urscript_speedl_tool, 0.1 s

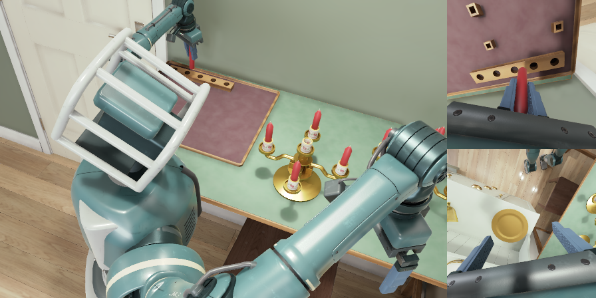R 247 567 356, 0 100 0, -20 0 98, 110. L -76 917 1387, 13 98 12, -65 0 76, 19. Base. Camera 1040, 3 71 70, 100 -4 0

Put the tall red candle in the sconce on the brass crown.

speedl(in_tool([0.000, 0.000, 0.000, 0.00, 0.00, 0.00]), a=5) # right
rq_move(0) # right
speedl(in_tool([0.003, -0.226, -0.076, 0.00, 0.00, 0.07]), a=5) # left
rq_move(222) # left
set_base([0.000, 0.000, 0.00])
